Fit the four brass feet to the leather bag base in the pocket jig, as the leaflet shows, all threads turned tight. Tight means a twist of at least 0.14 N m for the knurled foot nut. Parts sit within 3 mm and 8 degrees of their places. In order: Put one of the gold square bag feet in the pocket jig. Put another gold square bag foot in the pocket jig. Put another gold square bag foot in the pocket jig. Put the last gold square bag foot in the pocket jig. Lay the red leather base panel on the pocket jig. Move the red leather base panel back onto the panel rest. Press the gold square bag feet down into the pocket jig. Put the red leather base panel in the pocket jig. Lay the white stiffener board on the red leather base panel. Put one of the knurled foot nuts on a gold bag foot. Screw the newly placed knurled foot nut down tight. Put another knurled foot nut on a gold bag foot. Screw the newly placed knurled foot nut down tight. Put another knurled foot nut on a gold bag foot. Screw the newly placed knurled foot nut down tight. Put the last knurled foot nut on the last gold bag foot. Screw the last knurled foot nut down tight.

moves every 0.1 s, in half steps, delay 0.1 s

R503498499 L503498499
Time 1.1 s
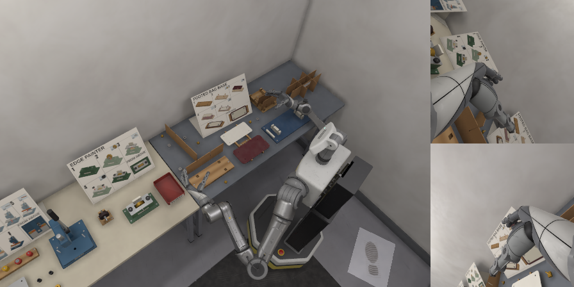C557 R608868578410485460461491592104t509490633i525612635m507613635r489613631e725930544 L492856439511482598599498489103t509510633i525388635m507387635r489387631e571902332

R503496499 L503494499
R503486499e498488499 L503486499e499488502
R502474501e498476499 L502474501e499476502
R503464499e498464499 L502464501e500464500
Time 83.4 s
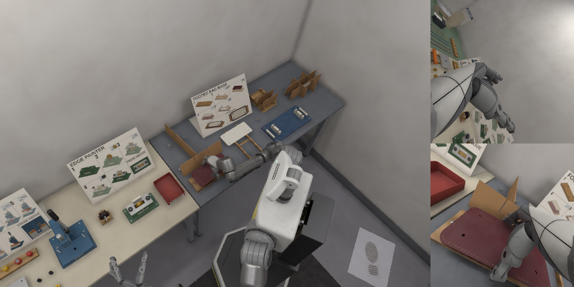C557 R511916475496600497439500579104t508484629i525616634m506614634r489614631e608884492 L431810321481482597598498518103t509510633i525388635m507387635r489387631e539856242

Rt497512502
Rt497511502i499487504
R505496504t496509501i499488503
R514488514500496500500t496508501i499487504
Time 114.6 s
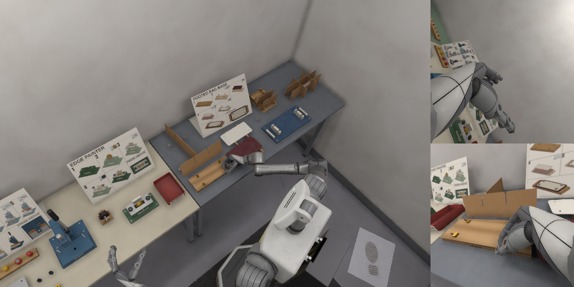C557 R534924480443570457439499579000t518543622i519557624m507548573r489545565e661872456 L430810328505483598600498494103t509510633i525388635m507387635r489387631e515856226

Rt500499500i500501500
hold
Rt500499500i500501500
Rt500497500i500503500m500500502r500499502
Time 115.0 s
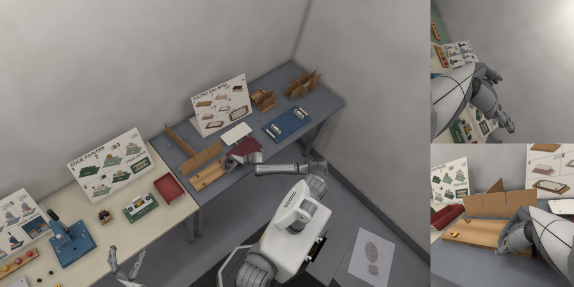C557 R534924480443570457439499579000t518542623i519558624m507548573r489545565e661872456 L430810328505483598600498494103t509510633i525388635m507387635r489387631e515856226

Rt499494500i499506500m500499504r500499504
Rt499493500i499507500m500498504r500499504
Rm500499504r500500504
Rr500500502
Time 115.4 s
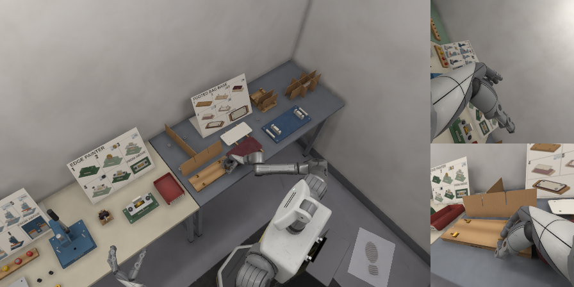C557 R534924480443570457439499579002t517537623i519564624m507547577r489544569e661872456 L430810328505483598600498494103t509510633i525388635m507387635r489387631e515856226

hold
Rm499501502r500500501
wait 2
R503488499
R499476496
R484472484504500495500
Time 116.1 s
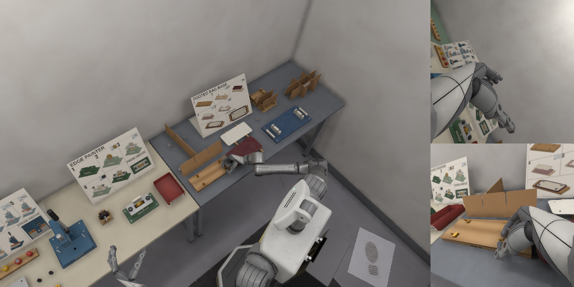C557 R534923480443570457439499579006t517535623i519566624m506547580r489544571e661872456 L430810328505483598600498494103t509510633i525388635m507387635r489387631e515856226

R468474472510500489500
R448480456515500482500e447532494
R434488445519500477500e424538494
R425492436522500474500e401542493
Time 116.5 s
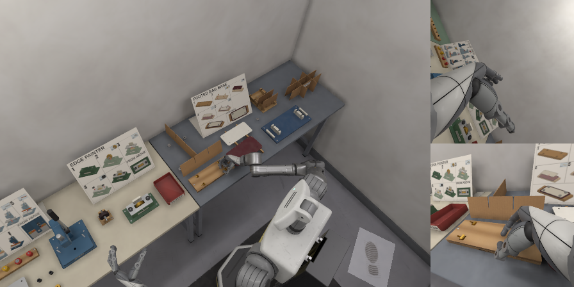C557 R527919475448576462439499579006t517535623i519566624m506547580r489544571e655876456 L430809328505483598600498495103t509510633i525388635m507387635r489387631e515856226

R420494432524500473500e386538494
R422494432524500473500e377530493
R428494439522500474500e381520490
R440498447518500479500e396512489
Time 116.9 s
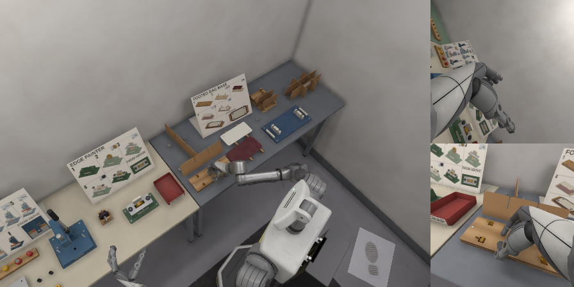C557 R511919463465590475439498579006t517535623i519566624m506547580r489544571e633884455 L429810328505483598600498494103t509510633i525388635m507387635r489387631e515856226

R453502458514500484500
R471510473510500489500
R488514487
R498510495
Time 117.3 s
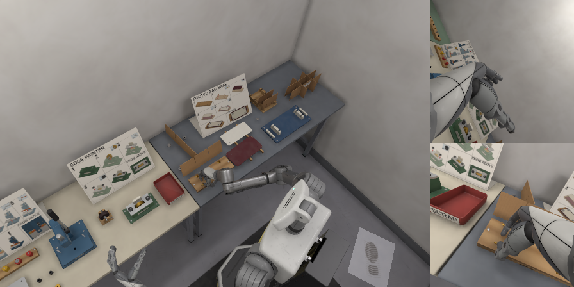C557 R500920454477596485439498579006t517535623i519566624m506547580r489544571e615886452 L429810327505482598600498494103t509510633i525388635m507387635r489387631e515856226

R501502498500498500500
R502500501
hold
hold
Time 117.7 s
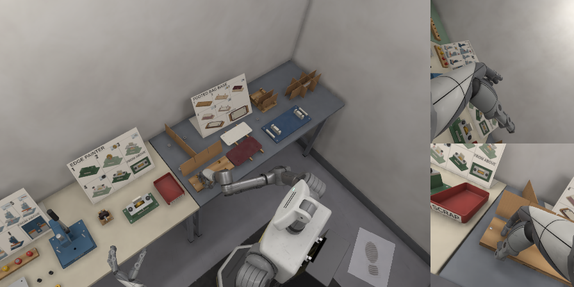C557 R500921454478597486439498579006t517535623i519566624m506547580r489544571e614886452 L430810327505482598600498494103t509510633i525388635m507387635r489387631e515856226

hold
R504498501
hold
hold
R502498501
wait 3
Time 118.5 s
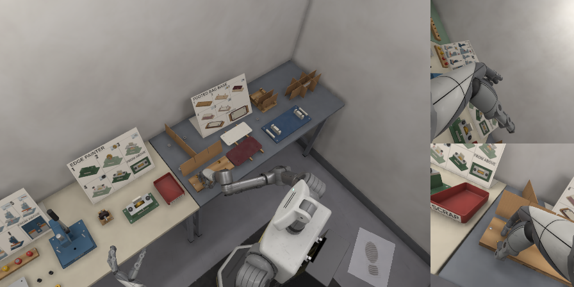C557 R500921454478597486439498579006t517535623i519566624m506547580r489544571e614886452 L430810327505482598600498494103t509510633i525388635m507387635r489387631e515856226

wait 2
R502506501
R502516501
R502518501
R502514501
R504510499
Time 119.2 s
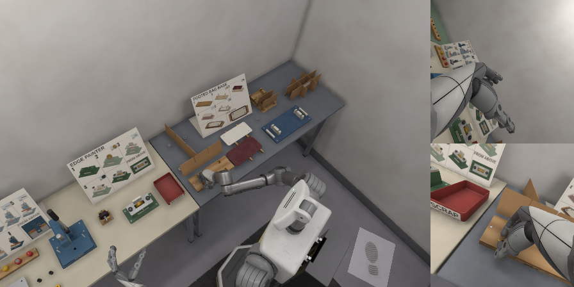C557 R499924454478597485438498579006t517535623i519566624m506547580r489544571e614887451 L430810327505482598600498494103t509510633i525388635m507387635r489387631e515856226

R504506499
hold
R502500501
hold
hold
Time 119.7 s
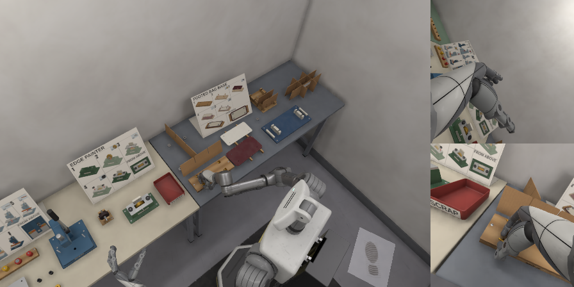C557 R500925454478597485439498579006t517535622i519566624m506547580r489544571e615887450 L430810327505482598600498494103t509510633i525388635m507387635r489387631e515856226

Rt501504500i500496500
Rt501505500i500495500
Rt501505500i501495500
Rt501505500i501495500
Rt501505500i501495500
Rt501505500i500495500
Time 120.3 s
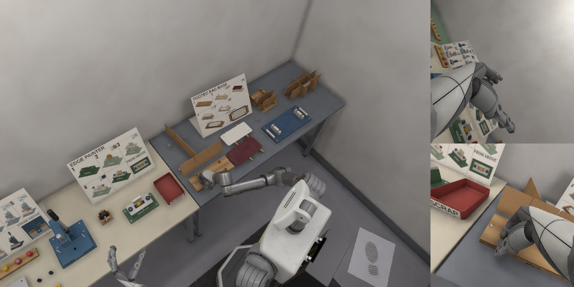C557 R500925454478597486439498579000t518540622i519561624m506547580r489544571e615887450 L429810327505482598600498494103t509510633i525388635m507387635r489387631e515856226

Rt500501499i499499499
Rt500503498i500497498m500500499r500500498
Rt500504498i501496497m500500496r500500497
Ri501496498r500500497
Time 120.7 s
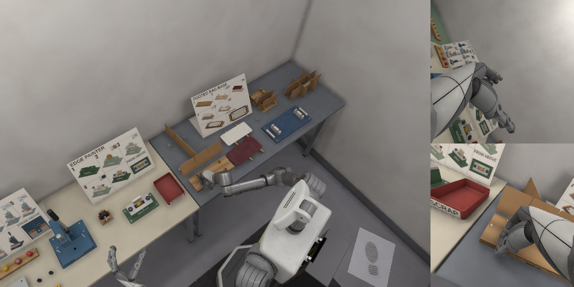C557 R500926454478597485439498579000t518543622i519558623m506547580r489544571e615887450 L430810327505482598600498494103t509510633i525388635m507387635r489387631e515856226

Rt500504499i500498499m500500497r500500497
Rt500502499i500499500m500500497r500500497
R502496501m500500497r500500497
R502494501t500502499r500501498
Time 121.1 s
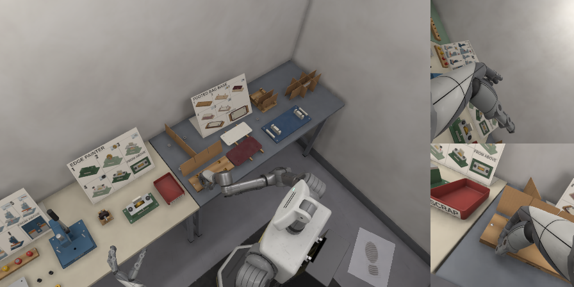C557 R500926454478597485439498579000t519544622i520558623m507547576r489544567e615887450 L430810327505482598600498494103t509510633i525388635m507387635r489387631e515856226

R502492501t500503499
R504494501496500505500
R506496502486500514500
R507498505479500522500
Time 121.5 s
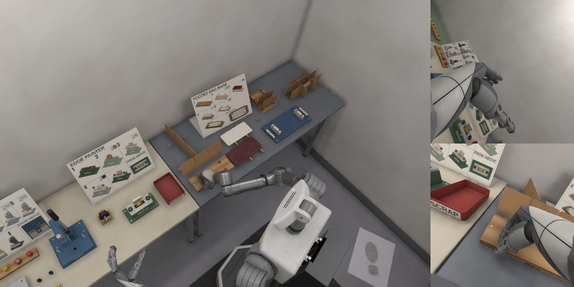C557 R499925454477596485439498579000t519544622i520558623m507547573r489545565e615887451 L429810327505482598600498494103t509510633i525388635m507387635r489387631e515856226

R507498505478500526500e544506494
R509498505480502527500e543506492
R507500505478502526500
R507500505478500526500t500503499i500498499
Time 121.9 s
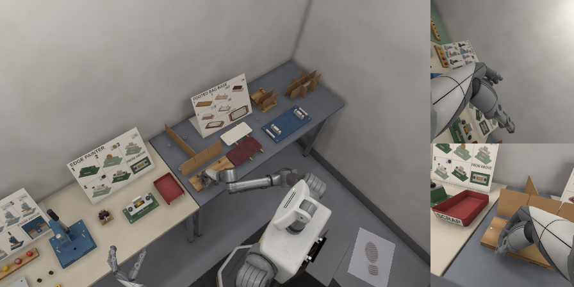C557 R500924454463589473439499579000t519544622i520558623m507547573r489545565e624888449 L430810327505482598600498494103t509510633i525388635m507387635r489387631e515856225

R507502505480500527500t500504499i500497499m500500499
R508502503478500526500t500505498r500500499
R508502503478500526500t500505498i501496498m500501498r500501498
R505500504484500522500t500505498m500501498
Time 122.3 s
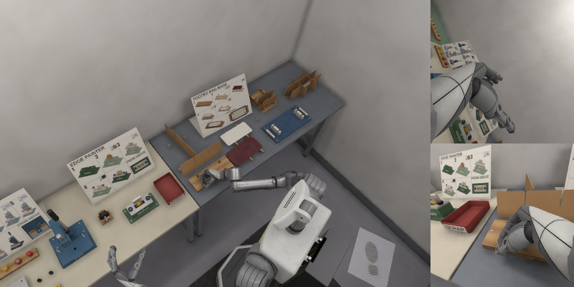C557 R500924454445573459439499579000t519544622i519558624m507547573r489545565e631890445 L430810327505482598600498494103t509510633i525388635m507387635r489387631e515856225

Rt500504498i501497499
R502498501t500504498i500498499
Rt500503498m500499501r500499501
Rt500504498m500499502r500499502
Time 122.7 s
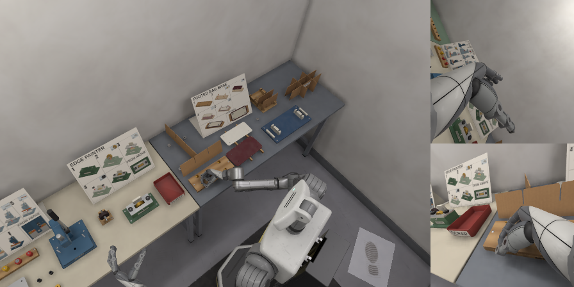C557 R500924454439565454439498579000t518544622i520557623m507548571r489546563e634891443 L430810327505482598600498494103t509510633i525388635m507387635r489387631e515856226

Rt500504499
hold
hold
hold
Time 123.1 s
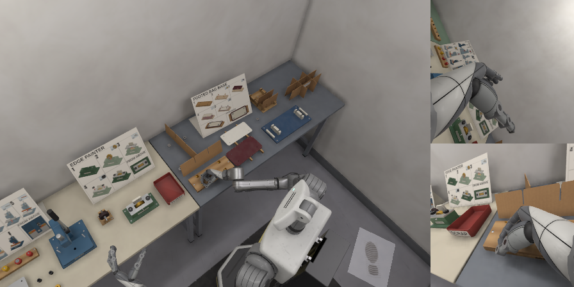C557 R500924454439565455439498579000t519544623i519558623m507547572r489545565e634891443 L430810327505482598600498494103t509510633i525388635m507387635r489387631e515856226

Rt500502499
Rt500501500i500499500
Rt500499500i500501500
hold
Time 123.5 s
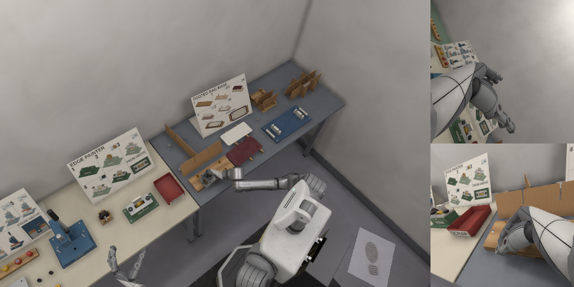C557 R500924454439565455439498579000t519544623i519558623m507547573r489545565e634891443 L430810327505482598600498494103t509510633i525388635m507387635r489387631e515856226

Rt500499500i500501500
Rt500498500i500502500
Rt499497500i499503500
Rt499493500i499507500m500500502r500499502
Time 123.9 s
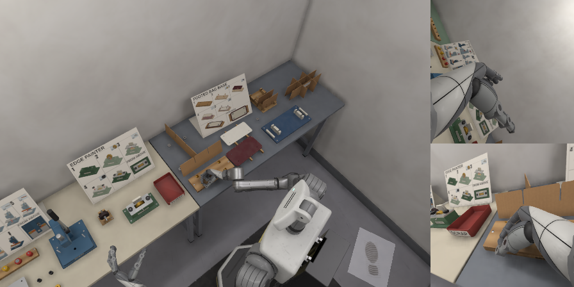C557 R500924454439565455439498579000t518543623i520559624m507547573r489545565e634891443 L430810327505482598600498494103t509510633i525388635m507387635r489387631e515856226

Rt499493499r500499504
Rm500500502r500499505
Rt500498500m500500502r500500502
Rm500500502r500500503
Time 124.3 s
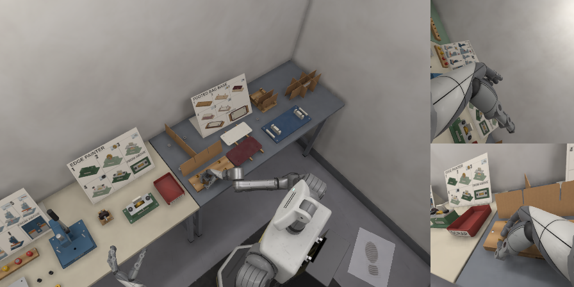C557 R500924454439565455439498579005t517535622i519566624m507547575r489544569e634891443 L430810327505482598600498494103t509510633i525388635m507387635r489387631e515856226

Rm500500502r500500503
Rm500500502r500500503
Rm500500502r500500502
Rm500500502
Rm500500502
R502498501m500500502
R502488501
R503476499501500498500r500500499
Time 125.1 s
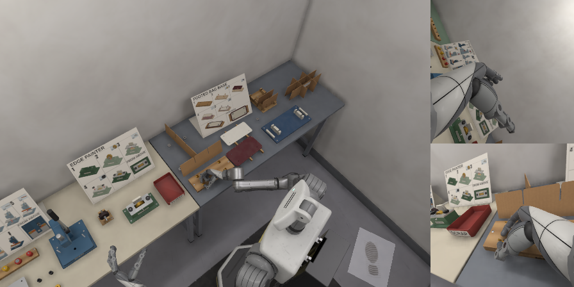C557 R500924454439565455439498579006t517535623i519566624m507547579r489543573e634891443 L430810327505482598600498494103t509510633i525388635m507387635r489387631e515856226

R501468498508500490500
R499466497518500479500
R497474497528500468500e457480538
R495484496534500459500e439478540
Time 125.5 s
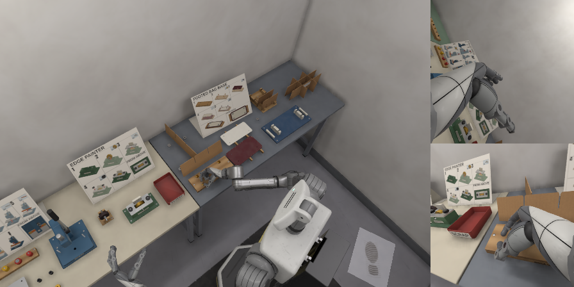C557 R500918454444572459439498580006t517535623i519566624m507547580r489543572e632889446 L430809327505482598600498494103t509510633i525388635m507387635r489387631e515856226

R494488494539500454500e421478538
R493490491543500449500e404476532
R493490491544500448500
R492490493544500448500
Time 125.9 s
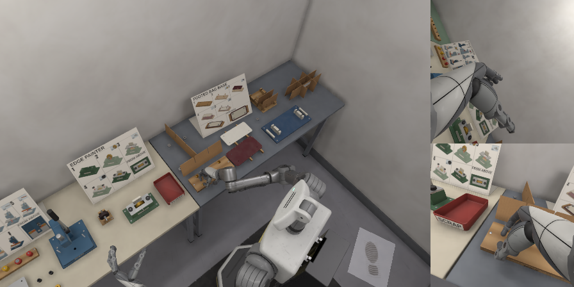C557 R500917454471594481439497579006t517535623i519566624m507547580r489543572e617885454 L429810327505482598600498495103t509510633i525388635m507387635r489387631e515856226

R493492491544500448500
R493494491545500446500
R493496491546498446500e384466485
R492496493543498449500
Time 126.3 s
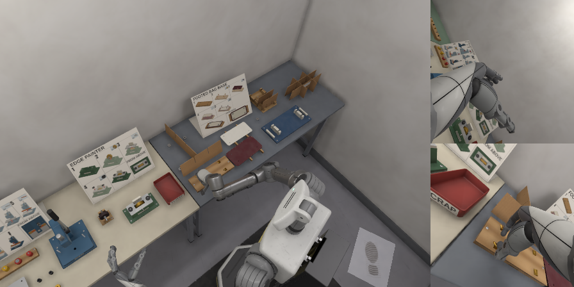C557 R499916454504600507439497579006t517535623i519566624m507547580r489543572e594880455 L429810327505482598600498494103t509510633i525388635m507387635r489387631e515856226

R495496496526500467500
hold
hold
hold
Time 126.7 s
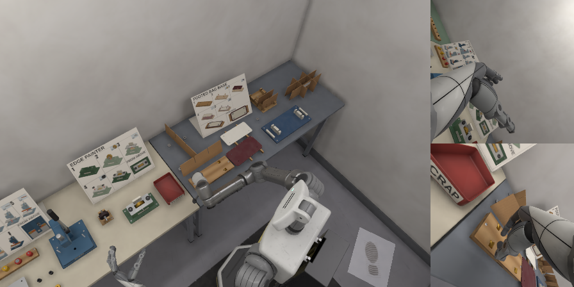C557 R499915453532590530437497578006t517535623i519566624m507547580r489543572e581876452 L429810327505482598600498494103t509510633i525388635m507387635r489387631e515856226

hold
Rt499497503i499506505
Rt496485510i497520511
Rt493468512i497535511
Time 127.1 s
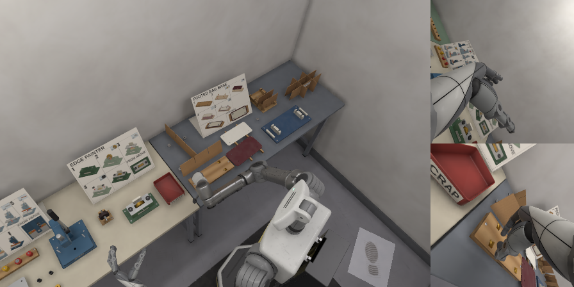C557 R499915453532590530437497578007t517534623i518568625m507547580r489543572e580876452 L430810327505482598600498494103t509510633i525388635m507387635r489387631e515856226

Rt493463507i499537504
Rt495471500
Ri501511498
Rt499494498
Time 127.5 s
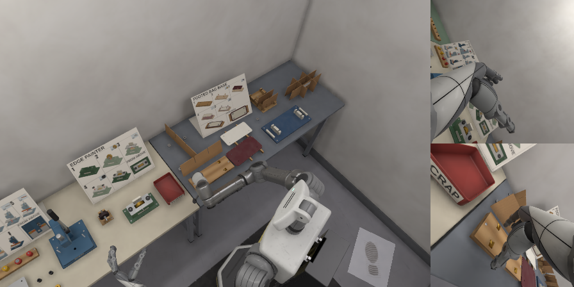C557 R499915453532590530437497578061t510500635i516606635m507547580r489543572e580876452 L430810327505482598600498494103t509510633i525388635m507387635r489387631e515856226

hold
Rt500501500i500496501
R504506501t501506501i500491502
R504514501t502510501i500488501
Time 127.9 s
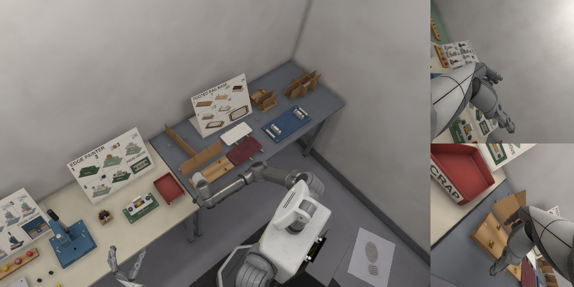C557 R499915453532590530437497578072t509491633i516612634m507547580r489543572e580876452 L429810327505482598600498494103t509510633i525388635m507387635r489387631e515856226

R503514499t502511500i500488500
R503506499t502511500i500489500
Rt502510500i500490500
Rt502510500i500490500
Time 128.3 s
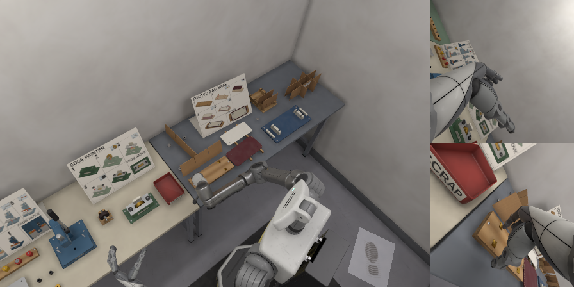C557 R499918453533590530437497578052t511504634i516596635m507547580r489543572e581877452 L429810327505482598600498494103t509510633i525388635m507387635r489387631e515856226

Rt502511500i500490500
Rt502511500i500489500
Rt502509500i500489500
Rt501508500i500489500
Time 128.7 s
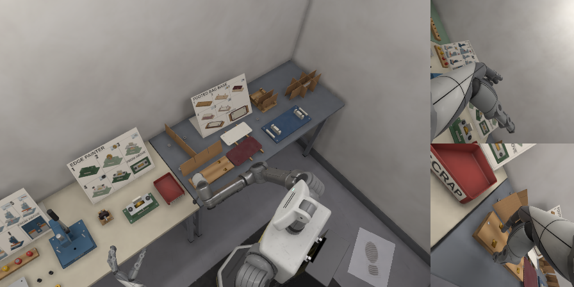C557 R499918453532590530437497578032t513517634i516583636m507547580r489543572e581877452 L430810327505482598600498494103t509510633i525388635m507387635r489387631e515856226

Rt501507500i500489500
Rt501507501i500494500
Rt501508501i500494500
Rt499500500i500496499r500500499
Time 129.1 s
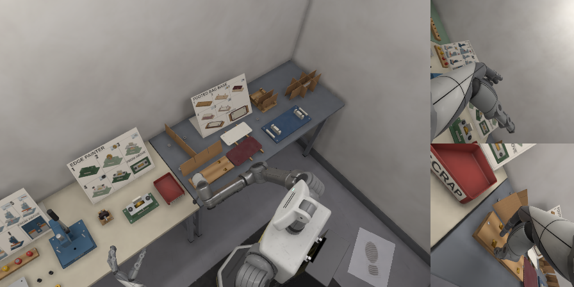C557 R499918453532590530437497578016t515526634i516570636m507547580r489543572e581877452 L429810327505482598600498494103t509510633i525388635m507387635r489387631e515856226

Rt500501500i500499500
Rt501503500i500499500
Rt500503500i500499500
Rt501508498i501493498m500500498r500500498
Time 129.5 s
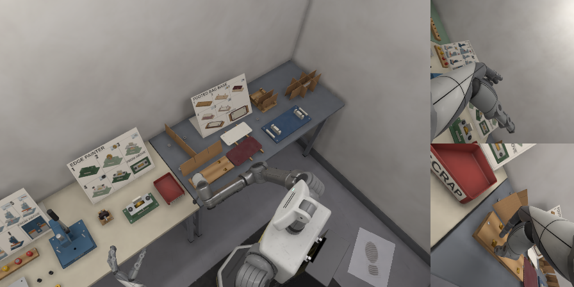C557 R499918453532590530437497578013t515528635i517567635m507547580r489543571e581877452 L429810327505482598600498494103t509510633i525388635m507387635r489387631e515856226

Rt501503500i499500500m500501500r500500501
Ri499502500m500500501r500500501
hold
R502502501i500501500
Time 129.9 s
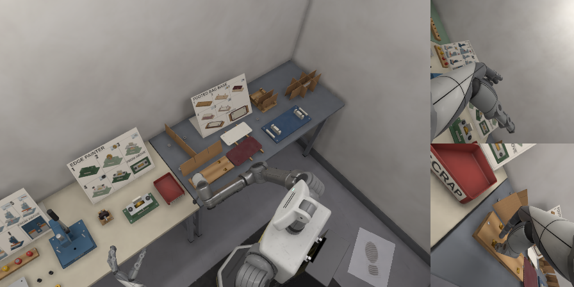C557 R499918453532590530437497578006t516534634i517566635m507547580r489543571e581877452 L429810327505482598600498494103t509510633i525388635m507387635r489387631e515856226

R500508500
R500514500
R500514500502500501500
R502512501
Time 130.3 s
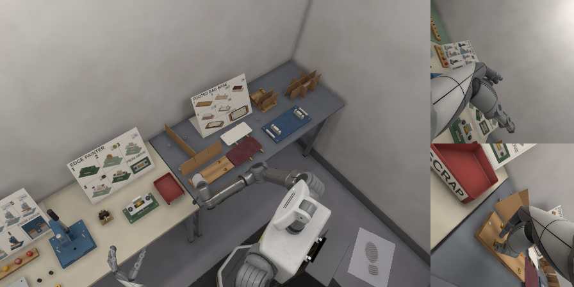C557 R499920453533590530437497578007t516534635i517567635m507547581r489543571e581877451 L430810327505482598600498494103t509510633i525388635m507387635r489387631e515856226

R503510499
R503506499
R504502501
hold
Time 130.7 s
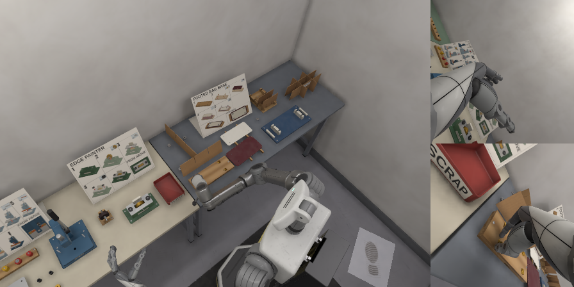C557 R498922453532590530437496578007t516534635i517567635m507547581r489543571e581878450 L430810327505482598600498494103t509510633i525388635m507387635r489387631e515856226

hold
R502498501
Rt501503500i500499501
Rt501506500i500496501
Ri500495500
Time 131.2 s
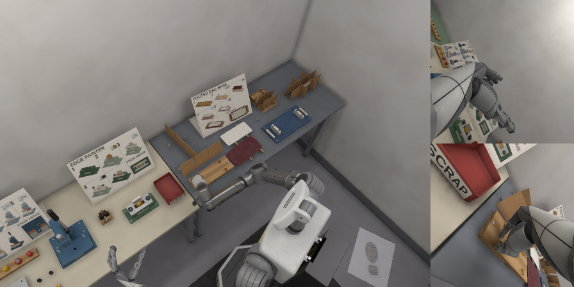C557 R499922453532590530437496578005t516535635i517567636m507547581r489543571e581878450 L429810327505482598600498494103t509510633i525388635m507387635r489387631e515856226

Rt500501500i501493500
Rt500500499i501493499
Ri501494500
Rt501506499i501496499m500500499
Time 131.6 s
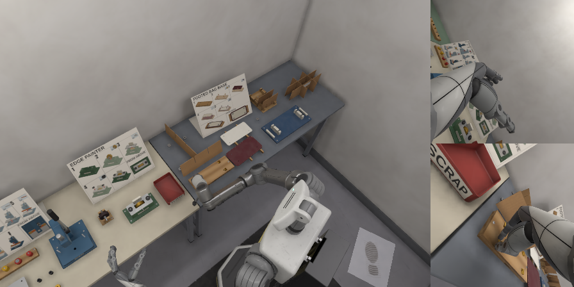C557 R499922453532590530437496578001t516536635i517560636m507547581r489543571e581878450 L430810327505482598600498494103t509510633i525388635m507387635r489387631e515856226

Rt501508498i501497498m500500497r500500497
Rm500500496
Rr500500497
Rm500500497r500501497
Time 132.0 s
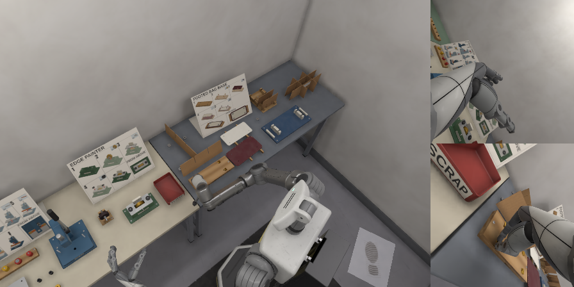C557 R499922453533590530437497578000t516537635i519554634m507547577r489543569e581878450 L430810327505482598600498494103t509510633i525388635m507387635r489387631e515856226

Rm500500497
Rr500501498
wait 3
R502498501
hold
Rt501507499
hold
hold
Rt501506498
Rt500503499i499504501m500500502r500499501
